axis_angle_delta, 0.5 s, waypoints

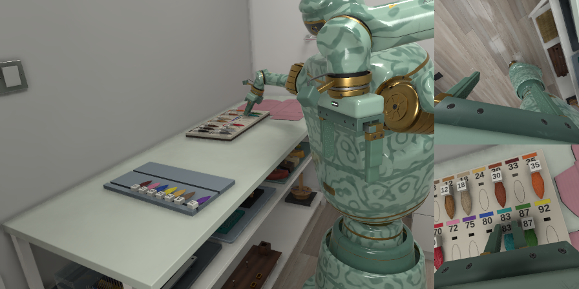R 119 -851 48, 34 -34 -88, -71 -70 0, 22. L 336 334 251, -4 0 -100, 1 -100 0, 110. Base. Camera 666 798 490, -20 -92 -33, -96 25 -10

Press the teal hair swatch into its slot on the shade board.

right position: 0.0 0.0 -2.0; rotation: -0.86 -0.50 0.00 0.5; gripper: 0.0
left position: 0.0 0.0 0.0
base: 0.0 0.0 0.0
